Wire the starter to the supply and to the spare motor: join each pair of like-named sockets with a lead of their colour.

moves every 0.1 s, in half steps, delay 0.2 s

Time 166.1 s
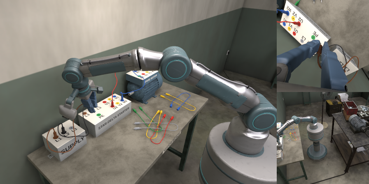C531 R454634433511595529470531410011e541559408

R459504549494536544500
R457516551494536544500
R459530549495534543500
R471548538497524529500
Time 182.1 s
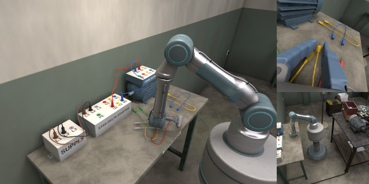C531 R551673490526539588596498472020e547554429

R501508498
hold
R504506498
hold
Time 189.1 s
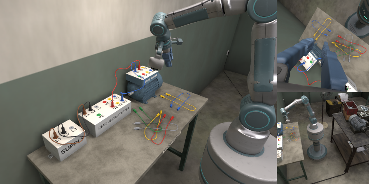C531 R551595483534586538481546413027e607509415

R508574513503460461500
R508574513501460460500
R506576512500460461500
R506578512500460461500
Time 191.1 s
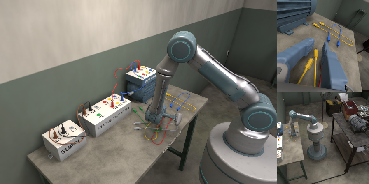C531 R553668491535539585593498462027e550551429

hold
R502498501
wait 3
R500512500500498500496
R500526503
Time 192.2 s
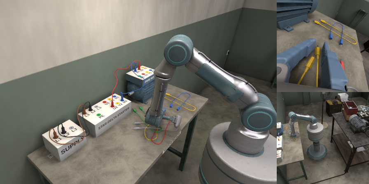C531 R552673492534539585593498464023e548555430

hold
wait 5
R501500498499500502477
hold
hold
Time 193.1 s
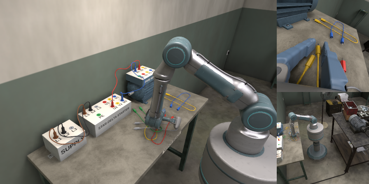C531 R552675492534539586593498463023e546557431

hold
hold
hold
hold
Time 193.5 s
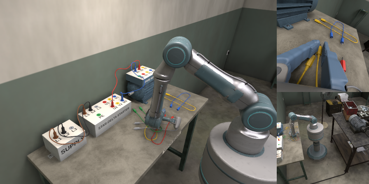C531 R552675491534539586593498463011e546557430

hold
R503474500499500502500
R501444496498506506500
R499410484499520519500
R498394472500532532500
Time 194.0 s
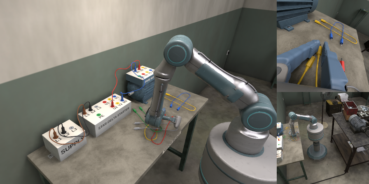C531 R552671491534540585593499463011e548555430

R493396461500538539500
R490406454500540539500
R488418450500542539500
R487424449499542540500
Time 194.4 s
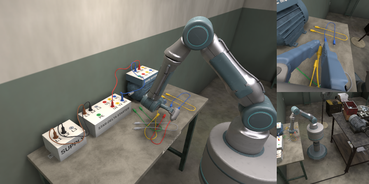C531 R551651485542549576580520443011e561536424

R487428449499542540500
R488430450499542540500
R488434450499542540500
R487434452499542540500
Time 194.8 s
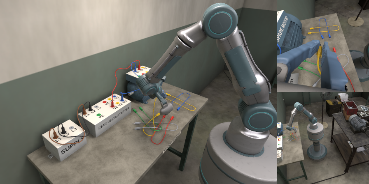C531 R547635474546563562550539423011e575524418

R488434455499542540500
R488434458499542540500
R487434459499540540500
R487432462499540540500
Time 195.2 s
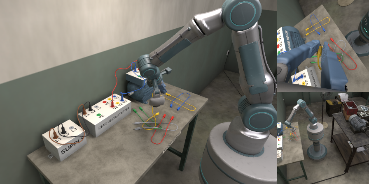C531 R544622464542577548511548413011e588516413

R488430465499540540500
R488428468499540540500
R491424472497540539500
R491422474497540539500
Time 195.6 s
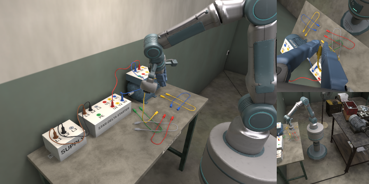C531 R541607456529588537471545416011e602510409

R492418477499540540500
R492414480499540540500
R493408483499540540500
R492404487499540540500
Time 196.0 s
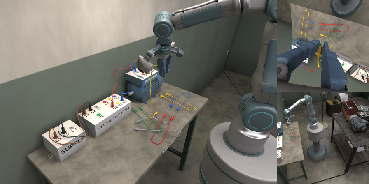C531 R538591451512595530435530430011e617507406

R492394490499540540500
R496390492500538539500
R498400496501528530500
R501420498501518520500
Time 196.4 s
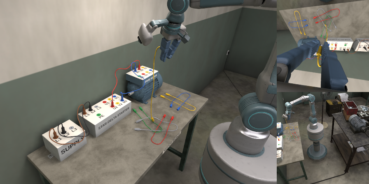C531 R536570448491595528412506453011e630506402

R500446500499510509500
R501468498
R501484498
hold
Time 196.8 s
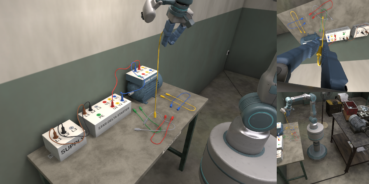C531 R536555448483594530407494464011e635506400

hold
R503498500502500501500
R503498500
hold
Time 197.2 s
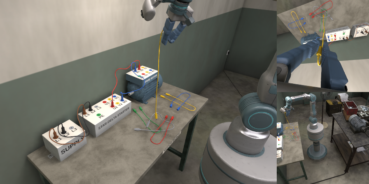C531 R535554448483594530407495464011e635506400

hold
hold
hold
hold
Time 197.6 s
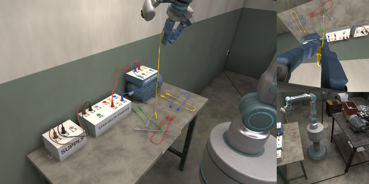C531 R535554448483594530407495464011e635506400

hold
hold
hold
hold
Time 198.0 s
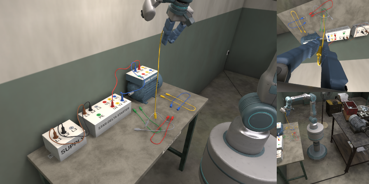C531 R535554448483594530407495464011e635506400

hold
hold
hold
hold
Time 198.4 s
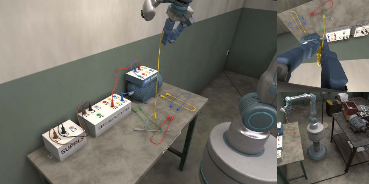C531 R535554448483594530407495464011e635506400

hold
hold
hold
hold
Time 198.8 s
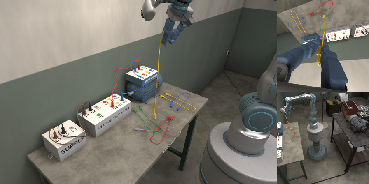C531 R535554448483594530407495464011e635506400

hold
hold
R521508526
R536518557
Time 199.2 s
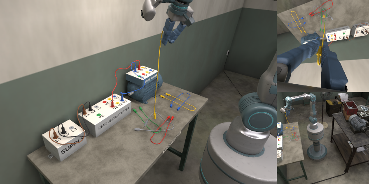C531 R535554448483594530407495464011e635506400

R546522571
R546524571
R545522568
R544518567
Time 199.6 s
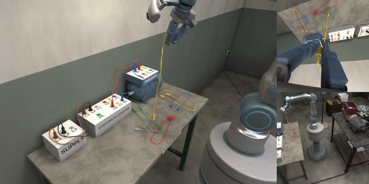C531 R542558459483594530407494464011e637506398

R544508567
R544506567
R542522569
R542540569
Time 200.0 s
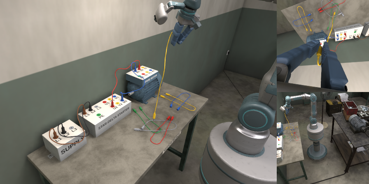C531 R551562474482594530407494464011e637506396

R542540569
R541530563
R533518547
R521512526
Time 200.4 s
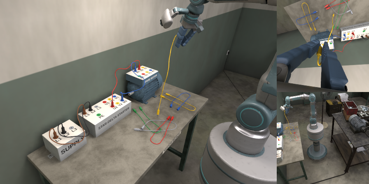C531 R560569489482594530407494464011e633506398

R499522494
R481542465
R463566440
R454582426
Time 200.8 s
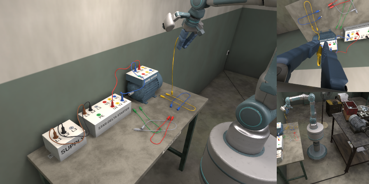C531 R563575492483594530407494464011e632506399

R447590422
R443590424
R436590431
R428588435
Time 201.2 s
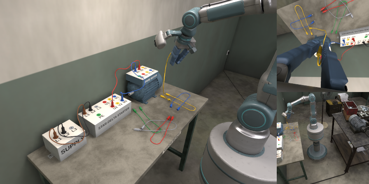C531 R552593477484594531407495465011e633506399

R420588444
R413584454
R404578470
R395572483
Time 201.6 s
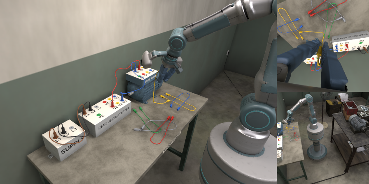C531 R536612465484594531407496465011e623506406

R388564503
R385554518
R385546532
R386540545
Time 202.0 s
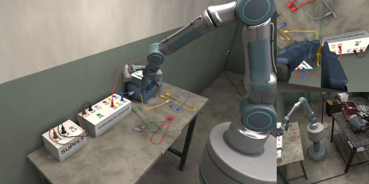C531 R513627463484594530407496464011e599511414

R391542556
R398546558
R425552548
R454554531
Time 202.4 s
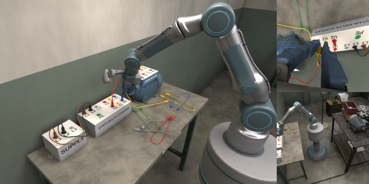C531 R489637473484594530407496465011e576524423

R480540515
R494524508
R500510503
hold
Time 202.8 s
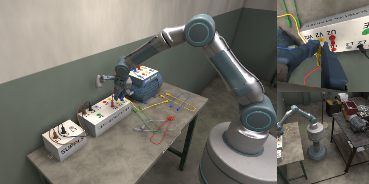C531 R480647479483594530407495464011e565534429

hold
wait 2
R504508501506500502500
R503516500510500502500
R501516498509500501500
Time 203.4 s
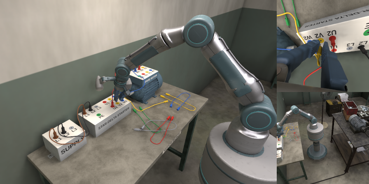C531 R479649479483594531407495464011e564535429

R503510500504500501500
R503508500
R503506500
R503508500
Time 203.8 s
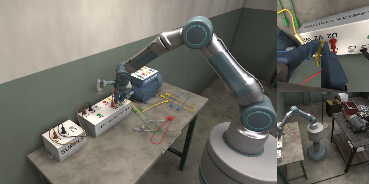C531 R479652479482592536407496464011e562536428

R503512500
R503510500
R503508500
hold
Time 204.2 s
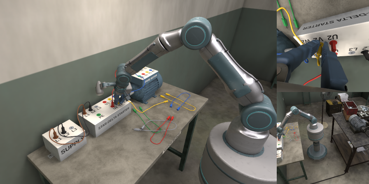C531 R479654479482592536407496464011e561537429

hold
hold
R503500500
R503498500500500500510
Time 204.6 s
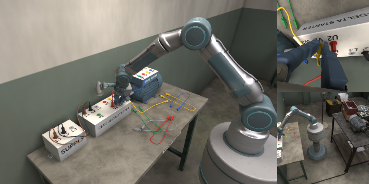C531 R479655479482592536407496464011e561538429

R503498500500500500508
hold
hold
R502496501
R499488509501500498500
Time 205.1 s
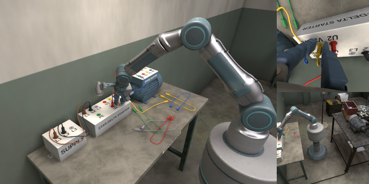C531 R479655479482592536407496464019e561538429

R496480517502500497500
R496482519502500494500
R499488516
R500494510501500498500
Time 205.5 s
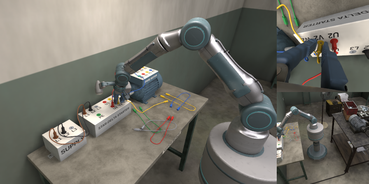C531 R479653481484592537407498464019e561538429

hold
hold
R503496500500500500481
hold
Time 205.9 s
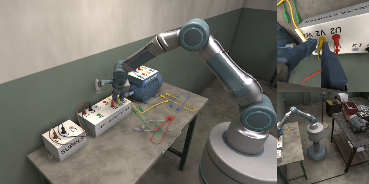C531 R478652483486592537407500464019e560539430

R504496501
hold
hold
hold
hold
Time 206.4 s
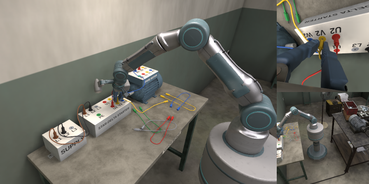C531 R478652483485592537407500464013e560539430

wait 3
R504496501505502503500
R503498500510502507500
R503504500508500506500
R503512500
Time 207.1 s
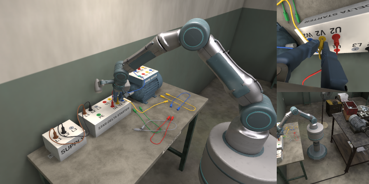C531 R478652483484591539406499465013e561539430

R503520500
R503522500
R504530498
R504538498
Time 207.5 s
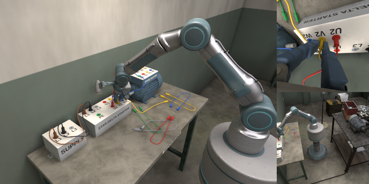C531 R478653483482589542407498464012e560538429

R504532498
R504528498
R506518499
R504508501
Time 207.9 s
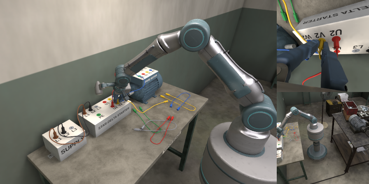C531 R478654483482589542407498464012e559539429

R504502501
R504498501
hold
hold
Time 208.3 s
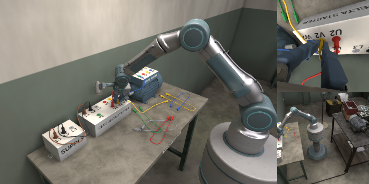C531 R478654483483589542407498464013e560539429

R503498500500500500510
R503498500500500500506
hold
hold
R503496500
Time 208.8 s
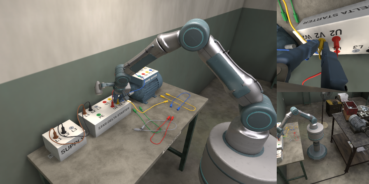C531 R478654483483589541407498464017e560539429

R503490500
R503480495
R504464491
R506448487
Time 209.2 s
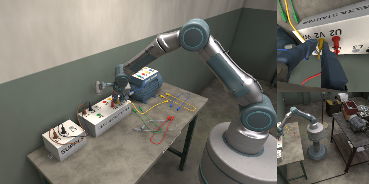C531 R478654483483589541407499464019e560539429

R509434484
R515432486498498499500
R528438491498498496500
R549452503498492489500
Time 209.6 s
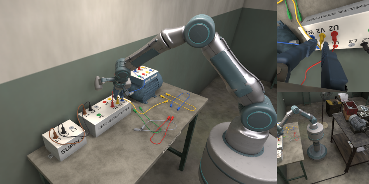C531 R479644481482589541407498464019e564534426

R574464513496482478500
R590476521494474467508
R597486526491468460500
R595492527491466457500
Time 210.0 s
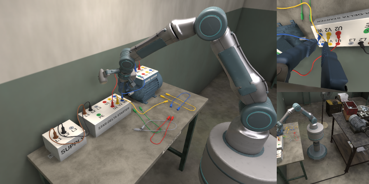C531 R488634481487591539410505457019e573527425

R594496526490466454500
R591500527490466454500
R587502526490464454500
R584504527490464454500
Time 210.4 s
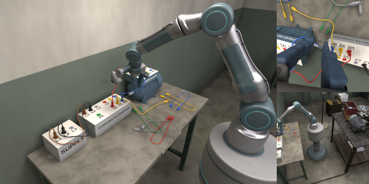C531 R508632486507595532428527436027e578524428

R581506527493466454500
R580508529493466454500
R578508528492464455500
R577510529490464454500
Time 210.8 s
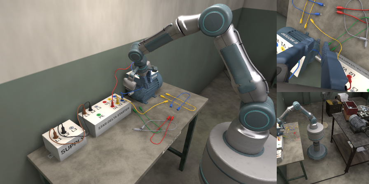C531 R526633491529591530459540418027e578526432

R576512531492466455500
R573514531492466455500
R573518531492464455500
R572522533492464455500
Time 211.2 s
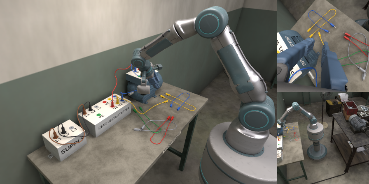C531 R542635498549580534496541409027e576528435

R570528536492464455500
R563538539492466455500
R559548541494466457500
R546564542494464457500
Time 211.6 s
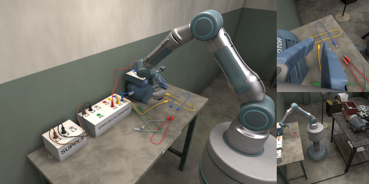C531 R557640505563564544532530410027e573532439

R531580543492464455500
R511586540492470463500
R495578531496478475500
R490558518499488487500
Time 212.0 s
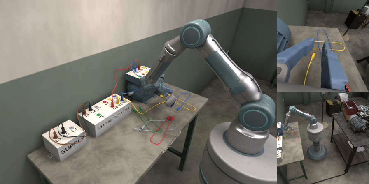C531 R566654514568546558561508421027e564545447

R492536509501494496500
R497518505
hold
R502500501499500502500
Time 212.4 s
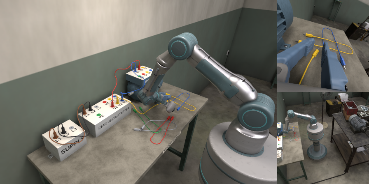C531 R565667519567538564569498428027e557558453

hold
hold
hold
R501512498500496500500
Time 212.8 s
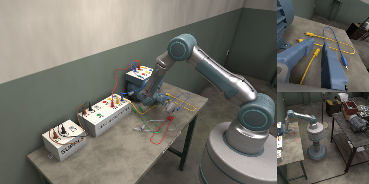C531 R564668519567539564570498428027e557559453

R500528500500494500500
R502530501
R502522501
R503514500
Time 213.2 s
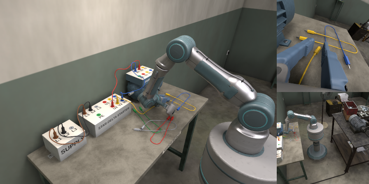C531 R564672519565539565572498430027e556561454

R503510500
hold
hold
hold
